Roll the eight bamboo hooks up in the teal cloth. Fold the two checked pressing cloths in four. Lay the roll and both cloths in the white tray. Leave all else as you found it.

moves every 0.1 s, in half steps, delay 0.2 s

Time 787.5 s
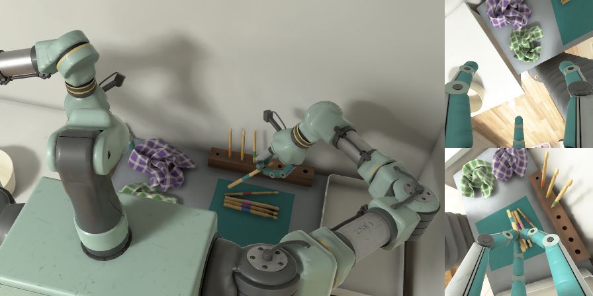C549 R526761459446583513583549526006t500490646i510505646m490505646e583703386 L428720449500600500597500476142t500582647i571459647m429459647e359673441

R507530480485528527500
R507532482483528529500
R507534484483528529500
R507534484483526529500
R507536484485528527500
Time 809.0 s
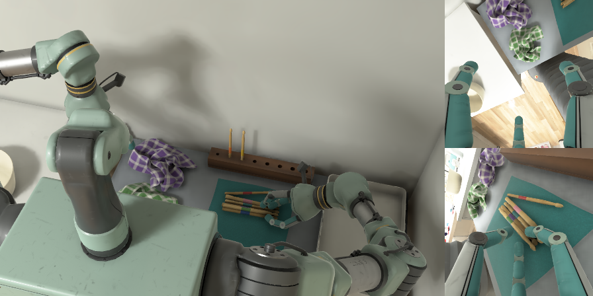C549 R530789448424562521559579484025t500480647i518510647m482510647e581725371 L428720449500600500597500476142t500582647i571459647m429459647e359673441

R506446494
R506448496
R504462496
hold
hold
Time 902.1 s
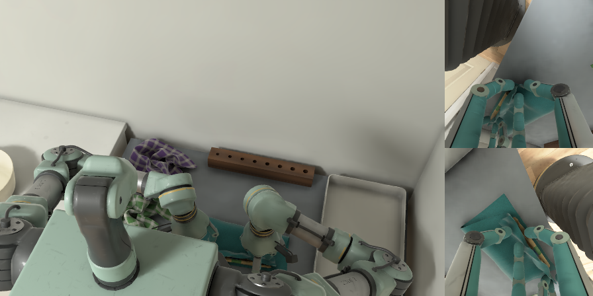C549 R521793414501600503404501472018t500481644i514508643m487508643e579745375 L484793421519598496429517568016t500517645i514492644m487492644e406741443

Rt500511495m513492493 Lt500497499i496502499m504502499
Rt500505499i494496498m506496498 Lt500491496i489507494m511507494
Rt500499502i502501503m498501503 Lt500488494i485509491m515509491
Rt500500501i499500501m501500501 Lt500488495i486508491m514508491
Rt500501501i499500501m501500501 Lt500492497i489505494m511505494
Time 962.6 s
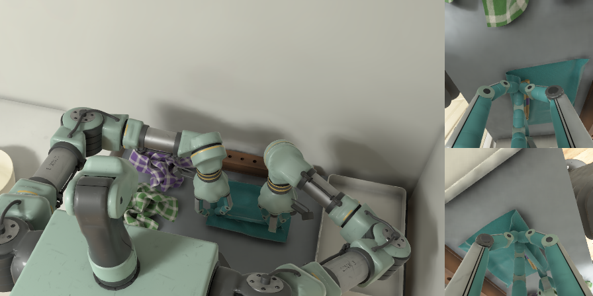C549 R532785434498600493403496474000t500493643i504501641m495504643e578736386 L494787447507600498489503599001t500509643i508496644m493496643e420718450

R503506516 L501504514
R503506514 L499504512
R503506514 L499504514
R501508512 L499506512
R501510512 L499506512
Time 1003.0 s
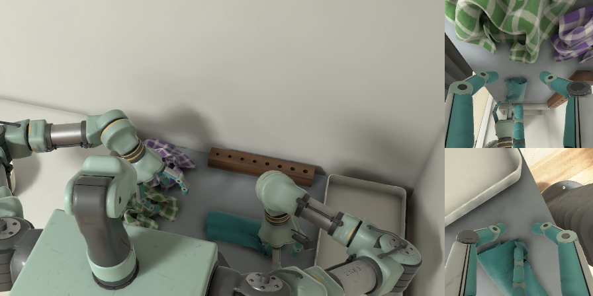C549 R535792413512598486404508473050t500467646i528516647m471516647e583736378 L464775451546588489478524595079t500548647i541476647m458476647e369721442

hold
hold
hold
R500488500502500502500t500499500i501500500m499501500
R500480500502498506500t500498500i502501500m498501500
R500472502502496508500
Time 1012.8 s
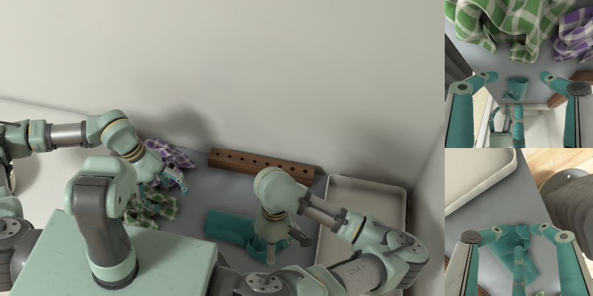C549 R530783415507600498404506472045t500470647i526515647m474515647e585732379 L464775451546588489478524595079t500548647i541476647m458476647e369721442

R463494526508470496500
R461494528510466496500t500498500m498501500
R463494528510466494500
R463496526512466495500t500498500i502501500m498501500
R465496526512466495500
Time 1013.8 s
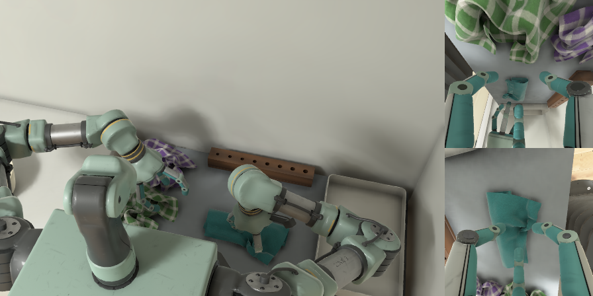C549 R517782427509598515427517434055t500465647i531518647m470518647e574739389 L464775451546588489478524595079t500548647i541476647m458476647e369721442

R475496525510466494500
R477496523512466497500t500498500i502501500m498501500
R479498521512466497500
R479498521512466497500
R479500521508470494500e472532499
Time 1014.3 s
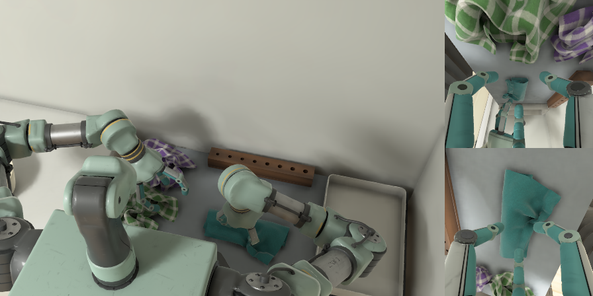C549 R512782433507597525446525420060t500462647i533519647m467519647e568744390 L464775451546588489478524595079t500548647i541476647m458476647e369721442

R481500523508474492500e468528503
R481504525506478490500
R481506525506480490500
R483508525506480490500
R485510521506480492500
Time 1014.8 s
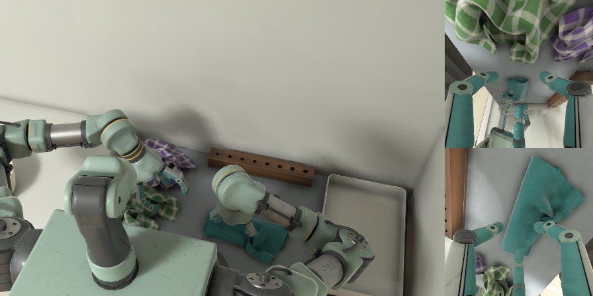C549 R508783438508595530461531413060t500462647i533519647m467519647e563750390 L464775451546588489478524595079t500548647i541476647m458476647e369721442

R489510516506480492500
R492510510506482492500
R496508504504486494500
R496506502
R498506500
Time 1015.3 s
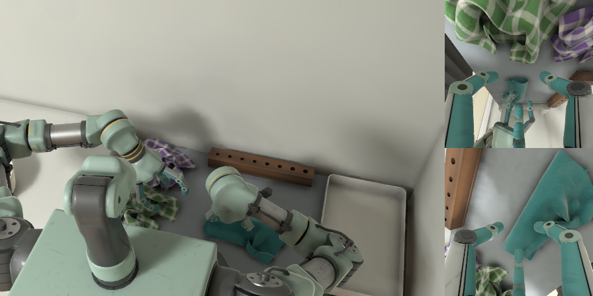C549 R506785442509593535475536410060t500462647i533519647m467519647e559754390 L464775451546588489478524595079t500548647i541476647m458476647e369721442

R498506498
R500506498e492516490
R502506498
R500506498
R500506496
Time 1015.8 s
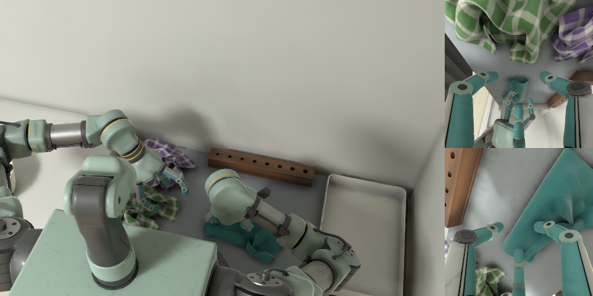C549 R506787442509593536477537410060t500462647i533519647m467519647e557756388 L464775451546588489478524595079t500548647i541476647m458476647e369721442

hold
hold
hold
R500500494
R500500490
R499502486
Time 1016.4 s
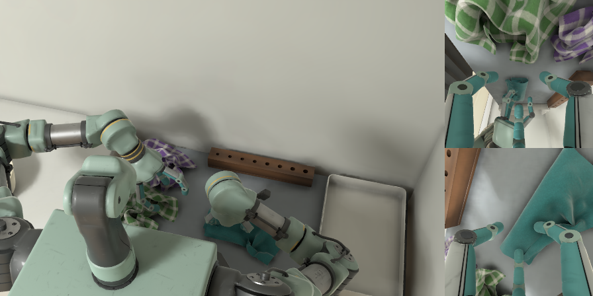C549 R505788441509593536477537410060t500462647i533519647m467519647e557758387 L464775451546588489478524595079t500548647i541476647m458476647e369721442

R499502484
R499502484
R497502486
R497500486
R497500486
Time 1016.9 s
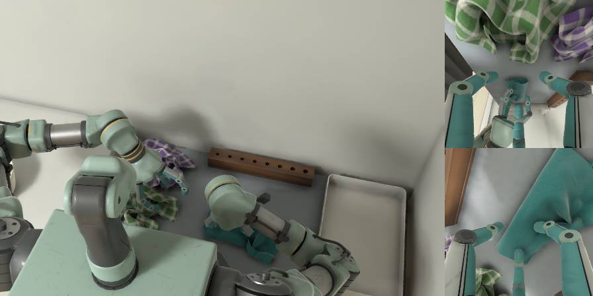C549 R505789439509593536477537410060t500462647i533519647m467519647e558758386 L464775451546588489478524595079t500548647i541476647m458476647e369721442

R499500486
R499500486
R497500488
R497500488
R497502486
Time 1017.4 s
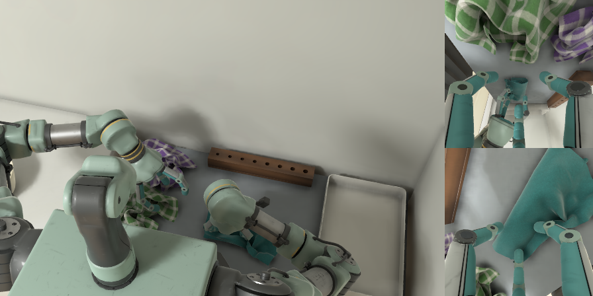C549 R505790437509593536477537410060t500462647i533519647m467519647e558759385 L464775451546588489478524595079t500548647i541476647m458476647e369721442

R497502486
R497502486
R497500486
R497500486
R499500486
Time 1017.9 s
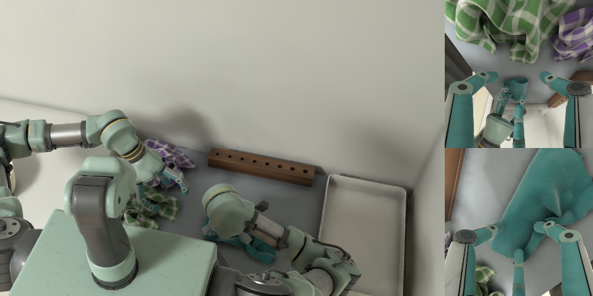C549 R504791434509593536477537410060t500462647i533519647m467519647e558759384 L464775451546588489478524595079t500548647i541476647m458476647e369721442

R499500486
R499500486
R497500486
R497500486
hold
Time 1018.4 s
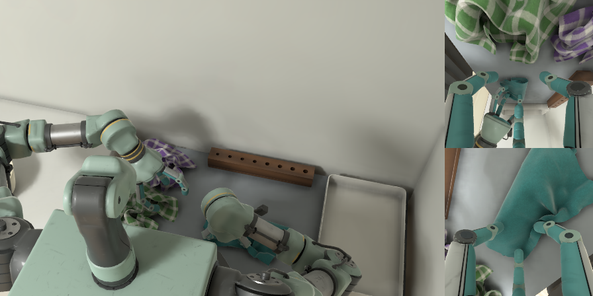C549 R503791432509593536477537410060t500462647i533519647m467519647e558760383 L464775451546588489478524595079t500548647i541476647m458476647e369721442

hold
hold
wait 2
R498496494
R499496488
R497498486
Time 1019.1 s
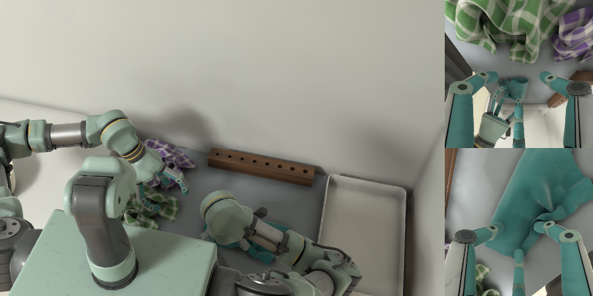C549 R503792431509593536477537410060t500462647i533519647m467519647e558760383 L464775451546588489478524595079t500548647i541476647m458476647e369721442

R497498484e496508492
R497498486e496508492
R497496486e498506496
R497496486e504496502
R497496484e510490506
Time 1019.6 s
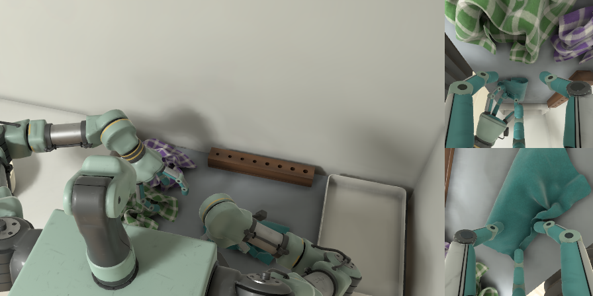C549 R503792429509593536477537410060t500462647i533519647m467519647e558760382 L464775451546588489478524595079t500548647i541476647m458476647e369721442

R497494484e512484511
R497494484e511482513
R497494486e510486510
R499492488e506490508
R498490492e504492508
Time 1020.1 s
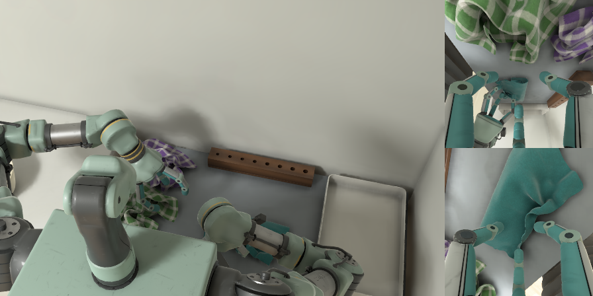C549 R502791426509593536477537410060t500462647i533519647m467519647e560758384 L464775451546588489478524595079t500548647i541476647m458476647e369721442

R500488494e504490508
R500486498e507484514
R502484498e509476518
R502480498e511470523
R502476498e513466525
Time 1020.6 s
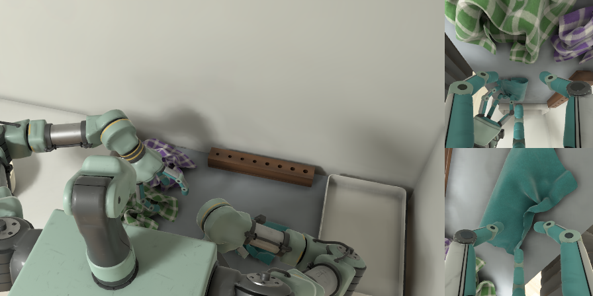C549 R502790425509593536477537410060t500462647i533519647m467519647e561755386 L464775451546588489478524595079t500548647i541476647m458476647e369721442

R502474498e511468525
R502476500e509472520
R502482500
hold
R500494498
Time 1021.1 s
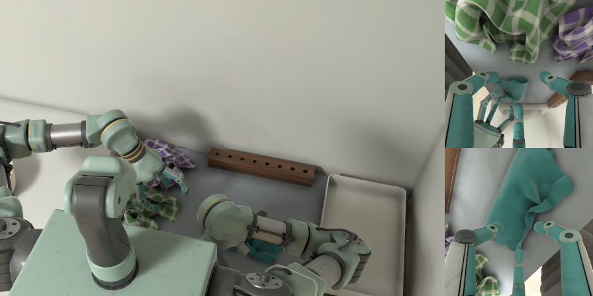C549 R502785425509593536477537410060t500462647i533519647m467519647e563749391 L464775451546588489478524595079t500548647i541476647m458476647e369721442

hold
hold
R504496504t500498500i502501500m498501500
R510496510t500497500i503502500m497502500
R513498515t500495500i504503500m496502500
R515498515t500497500i502502500
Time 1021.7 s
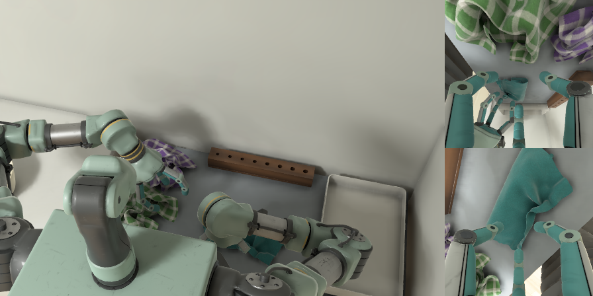C549 R503785426509593536477537410062t500461647i534519647m466519647e564748391 L464775451546588489478524595079t500548647i541476647m458476647e369721442

R513498515t500495500i504502500m496503500
R513496513t500497500m497502500
R511498513t500495500i505503500m495503500
R512498511i503502500m497502500
R512498511t500495500i505503500m495503500
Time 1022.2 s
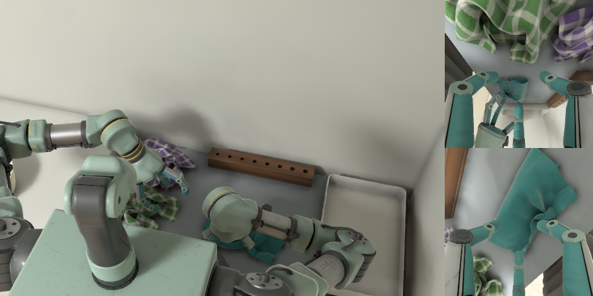C549 R505785429508593535477536410074t500455647i539522647m461522647e565748389 L464775451546588489478524595079t500548647i541476647m458476647e369721442

R510498508m497502500
R510498506t500495500i505503500m495503500
R510498504
R508498504t500495500i504502500m495502500
R508498504t500496500i504502500m496502500
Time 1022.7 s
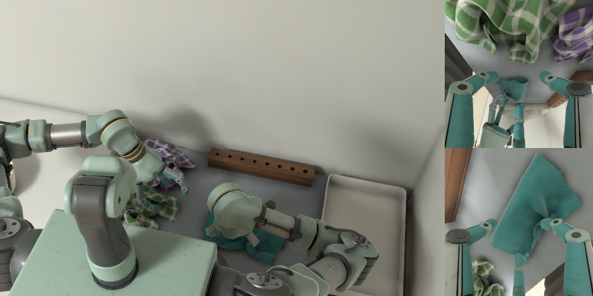C549 R508785432509593536477537410089t500448647i545526647m455526647e566749388 L464775451546588489478524595079t500548647i541476647m458476647e369721442

R506498502t500495500i504503500m496502500
R508498502t500496500i504502500m496502500
R506498500t500495500i504502500m496503500
R506498500
R506500500t500496499i504503499m496503499
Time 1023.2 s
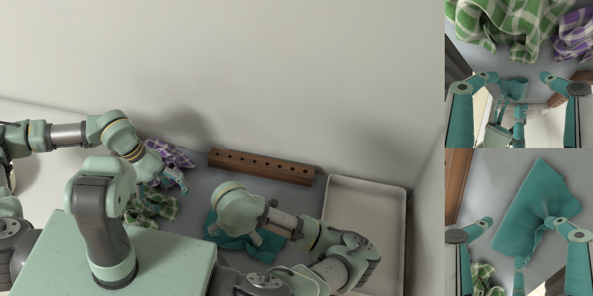C549 R509785433509593536477537410102t500441647i551529647m449529647e567749387 L464775451546588489478524595079t500548647i541476647m458476647e369721442

hold
R504500500t500495500i505503500m495502500e498510492
R504498498t500498500i502501500m498501500
R504498498t500495500i505502500m496502500
R504500496m497502500
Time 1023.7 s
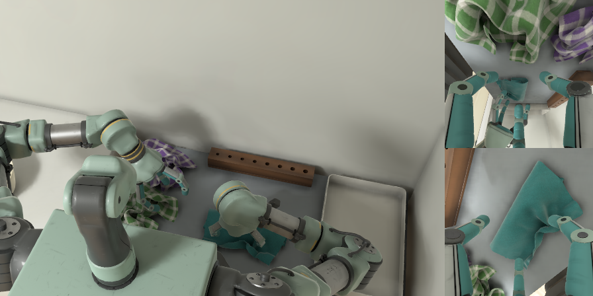C549 R511786433508593536476537410115t500435647i556533647m443533647e567750386 L464775451546588489478524595079t500548647i541476647m458476647e369721442

R502502496
R502506494i501501500
R500510492
R501514488
R499514486
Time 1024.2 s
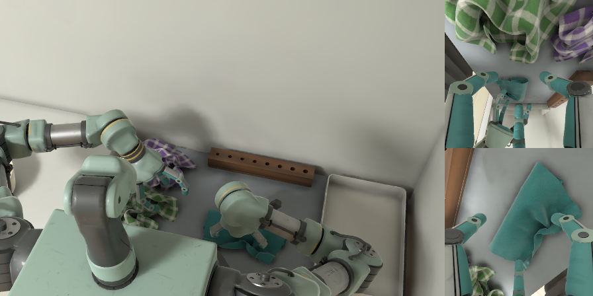C549 R511787433509593536477537410122t500431647i560534647m441534647e568751384 L464775451546588489478524595079t500548647i541476647m458476647e369721442

R499514486
R497512488
R497510488
R497508488
R497506488
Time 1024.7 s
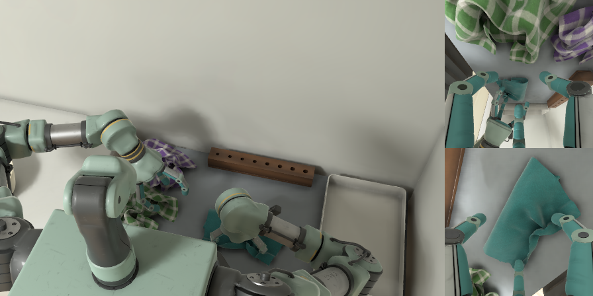C549 R511790431509593536477537410122t500431647i560534647m441534647e567753382 L464775451546588489478524595079t500548647i541476647m458476647e369721442

R497506488
R497504488
R499504486
R499502488t500498500i502501500m498501500
R500500490
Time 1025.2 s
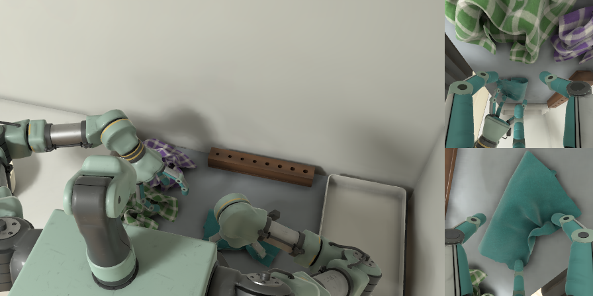C549 R510792428509593536477537410122t500431647i560534647m441534647e567754380 L464775451546588489478524595079t500548647i541476647m458476647e369721442

R504498494t500497500i503502500m497502500
R506498496t500497500i503503500
R508498496t500497500i504503500m497502500
R508498498t500497500i505504499m497501500
R508496498i505504499m497501500
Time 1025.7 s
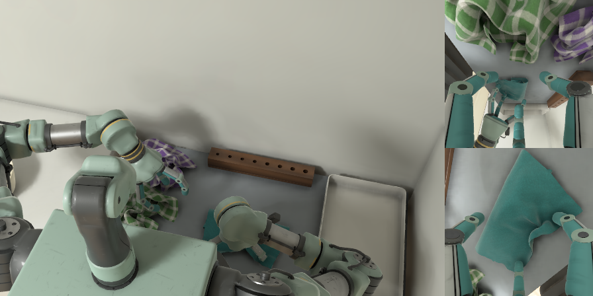C549 R511792427509593536477537410129t500427646i562535647m437536647e568754379 L464775451546588489478524595079t500548647i541476647m458476647e369721442

R508496498t500497500i506504499m497502500
R508496498t500497500i505504499
R508496496t500496500i503502500m497502500
R506496496t500497500i500500501
R506496498t500497500i500500501m497501500
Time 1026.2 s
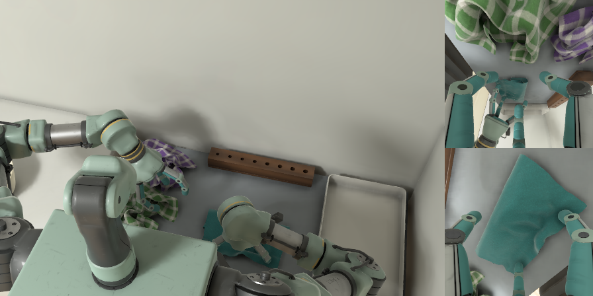C549 R513792427509593536476537410142t500422646i570541646m432539647e569754378 L464775451546588489478524595079t500548647i541476647m458476647e369721442

R506496498
hold
R504496498
R502490500
R500482504
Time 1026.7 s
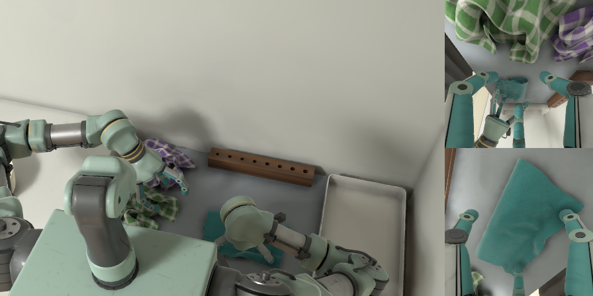C549 R514792427509593536477537410142t500419646i571541647m429540646e570753377 L464775451546588489478524595079t500548647i541476647m458476647e369721442

R500476506
R498472506e499490516
R500472506e499488516
R500472506
R500472508
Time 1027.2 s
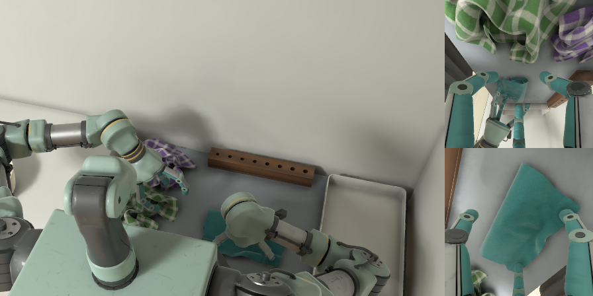C549 R514788429509593536477537410142t500419646i571541647m429540646e571751380 L464775451546588489478524595079t500548647i541476647m458476647e369721442

R500474508
R500480504
hold
hold
hold
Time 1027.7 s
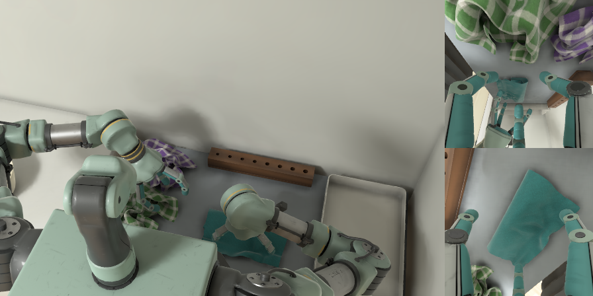C549 R514784430508593536477537410142t500419646i571541647m429540646e571748383 L464775451546588489478524595079t500548647i541476647m458476647e369721442

hold
R498498504t500503501i497498501m503499501
R496498510t500509503i490494504m511494504
R495498514t500505500i496497500m505498500
R495498516m502499499
R495496516t500500499i501500498m499500498
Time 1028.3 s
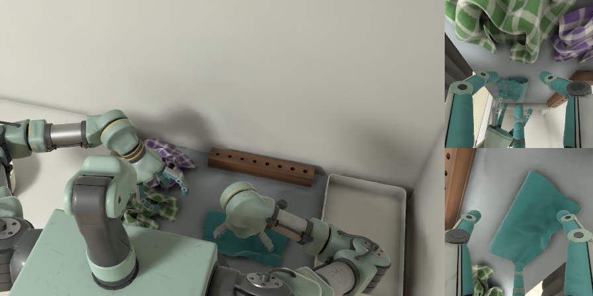C549 R514784432509593536477537410133t500425648i564537648m436537648e570748384 L464775451546588489478524595079t500548647i541476647m458476647e369721442

R495496514t500502500i499499499m502499499
R495498514t500503499i497498499
R495498512t500504500i497498500m504498500
R497498512t500504500i496498500m504498500
R498498510t500503500i496498500m504498500
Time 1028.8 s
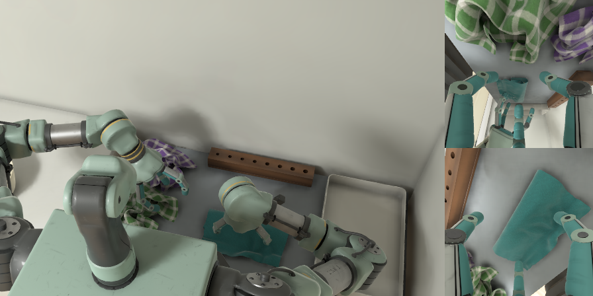C549 R513784435509593536477537410127t500429647i562535647m439535647e569748386 L464775451546588489478524595079t500548647i541476647m458476647e369721442

R498498510t500502500i496498500m504498500
R498498510t500503500i496498500m504498500
R498498510i496498500m504498500
R498500508t500507500i496498500m504498500
R498500508t500503500i496498500m504498500
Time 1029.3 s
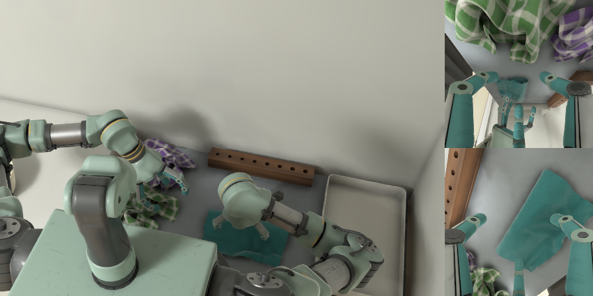C549 R512784438509593536477537410114t500433647i556532647m445532647e568748387 L464775451546588489478524595079t500548647i541476647m458476647e369721442

R498500506502502500500t500506500i496498500m504497500
R500500506t500502500i496498500m504497500
R500500506t500506500i496498500m504497500
Rt500502500i496497500m504498500
R500500504t500503500i496497500
